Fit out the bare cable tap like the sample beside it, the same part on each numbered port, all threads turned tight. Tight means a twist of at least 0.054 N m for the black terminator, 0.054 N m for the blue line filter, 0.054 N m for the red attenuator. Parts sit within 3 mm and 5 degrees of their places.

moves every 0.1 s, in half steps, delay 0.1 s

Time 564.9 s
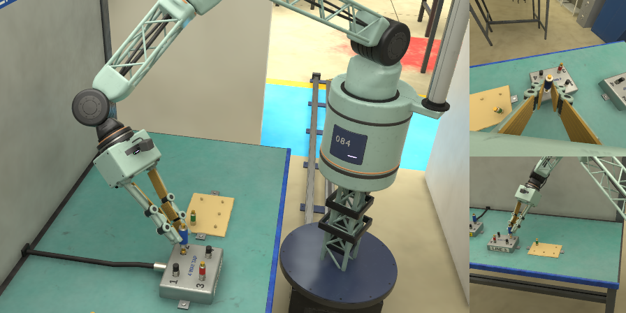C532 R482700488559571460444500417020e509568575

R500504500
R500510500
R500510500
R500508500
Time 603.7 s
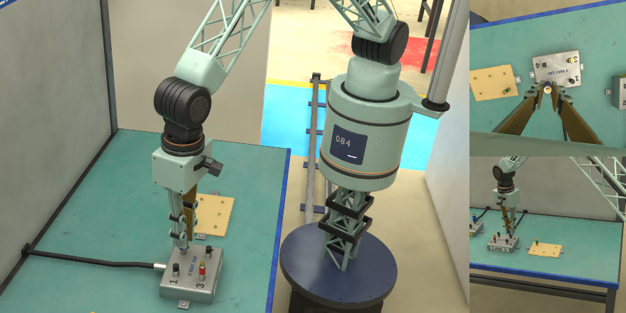C532 R486701485500600500443500418020e545544557

R500500500500588500500
R500500500500588500500
R500500500500586500500
R500500500500586500500
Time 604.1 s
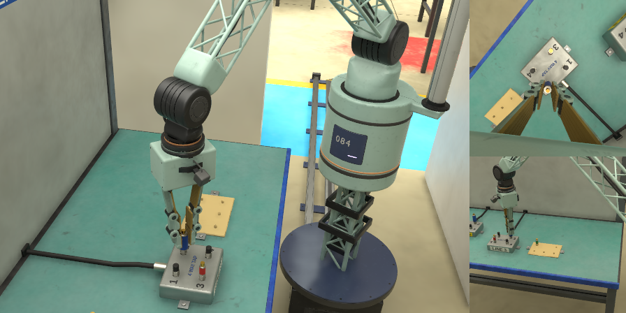C532 R486701485500600500406500467020e545544557

R500500500500586500500
R500500500500586500500
R500500500500586500500
R500500500500586500500
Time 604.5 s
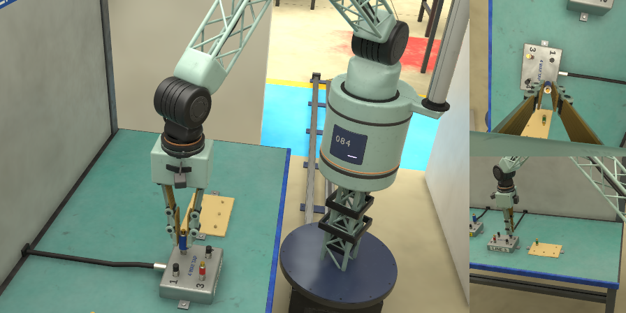C532 R486701485500600500404500528020e545544557

R500500500500586500500
R500500500500586500500
R500500500500586500500
R500500500500588500500
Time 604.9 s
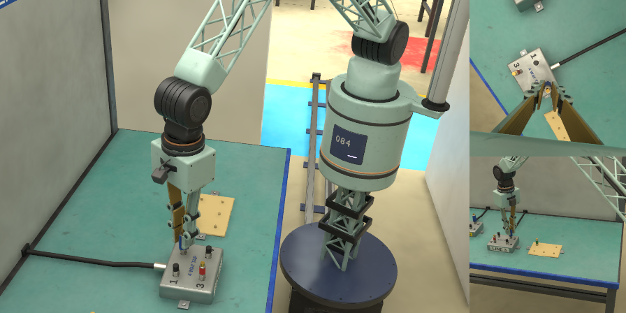C532 R486701485500600500439500579020e545544557

R500500500500588500500
R500500500500586500500
R500500500500586500500
R500500500500586500500
